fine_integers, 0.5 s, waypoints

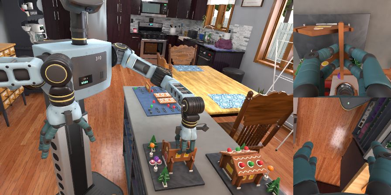R 332 -291 290, 0 0 -100, 36 93 0, 112, tips 19 -66 131, 19 66 131, -19 66 131, -19 -66 131. L 572 79 123, 0 0 -100, 68 -74 0, 2, tips 19 8 131, 19 -11 130, -19 -10 131, -19 8 131. Base. Camera 728 -538 653, -45 78 -43, 84 53 8
33166,-29108,28977,-5682,-30868,4,11170,1858,-6588,13115,1857,6578,13118,-1857,6578,13118,-1857,-6575,13119,57209,7942,12311,-29267,-11383,35,216,1866,764,13095,1857,-1072,13019,-1857,-993,13066,-1857,833,13072,0,0,0

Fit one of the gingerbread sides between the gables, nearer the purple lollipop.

33160,-29098,28982,-5683,-30877,13,11170,1858,-6583,13117,1857,6567,13123,-1857,6567,13123,-1857,-6567,13123,57121,8074,11180,-29265,-11384,38,0,1866,-463,12562,1857,1001,11859,-1857,1195,11877,-1857,-1180,11947,-13,14,2
